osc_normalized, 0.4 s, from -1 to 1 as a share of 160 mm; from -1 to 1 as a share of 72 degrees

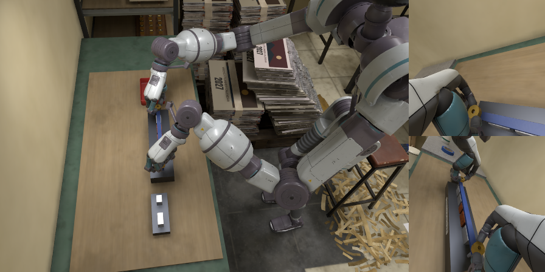R 764 -138 89, 1 0 -100, 57 82 1, 12, tips 25 35 134, 26 78 136, 9 56 78. L 767 148 88, 0 0 -100, -80 -61 0, 10, tips 23 -37 134, 26 -79 135, 9 -55 79. Camera 774 794 1126, -14 -59 -80, -99 16 6

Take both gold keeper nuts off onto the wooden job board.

[-0.004, -0.007, -0.016, 0.000, 0.004, -0.431, 0.77, 0.000, -0.026, 0.000, -0.002, 0.026, 0.006, 0.000, 0.000, 0.000, -0.003, 0.006, -0.017, -0.003, -0.002, -0.432, 0.79, -0.008, 0.044, 0.015, -0.008, -0.046, 0.015, 0.000, 0.000, 0.000]
